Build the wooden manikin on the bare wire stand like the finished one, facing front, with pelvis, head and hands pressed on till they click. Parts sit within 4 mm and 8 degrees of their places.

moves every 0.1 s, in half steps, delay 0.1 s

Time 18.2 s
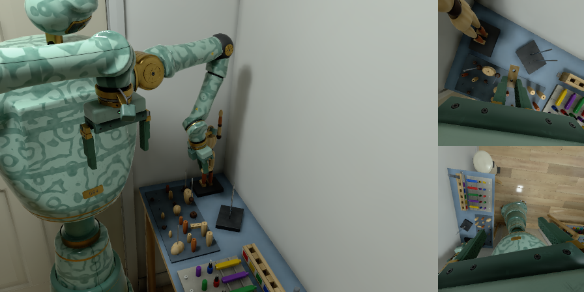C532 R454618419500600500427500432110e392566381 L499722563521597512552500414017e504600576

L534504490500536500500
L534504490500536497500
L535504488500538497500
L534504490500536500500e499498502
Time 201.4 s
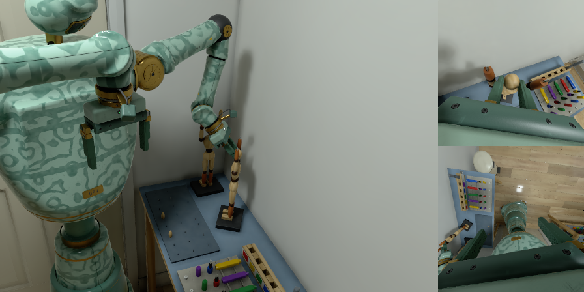C532 R454618419500600500427500432110e392566381 L528697556566574489484500401029e501586575

L500518500
L500518500
L500514500500500503500
L500512500
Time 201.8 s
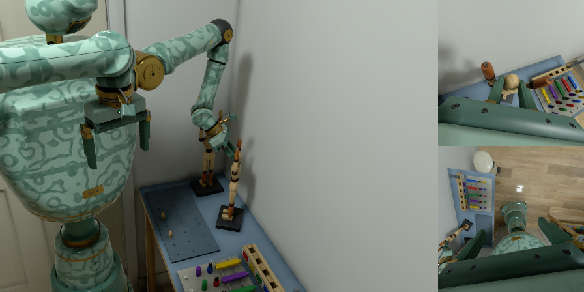C532 R454618419500600500427500432110e392566381 L528700556566574489484500401029e502589575

hold
L500510500499500504510
L500506500499500504506
L500500500499500502500
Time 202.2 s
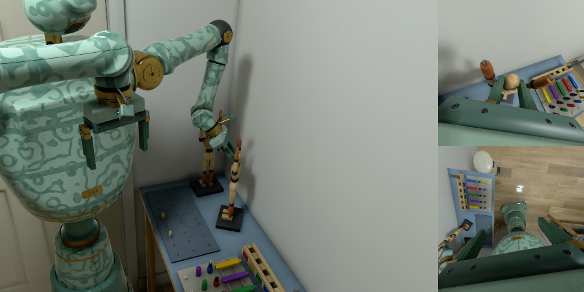C532 R454618419500600500427500432110e392567381 L528701556565575489484500401039e502590575

L500492500
hold
hold
hold
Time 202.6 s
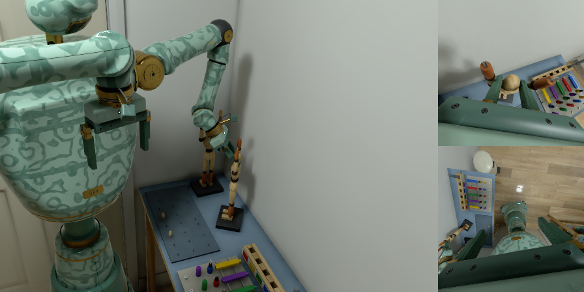C532 R454618419500600500427500432110e392566381 L528700555565575489484500401035e502589575

hold
hold
hold
hold
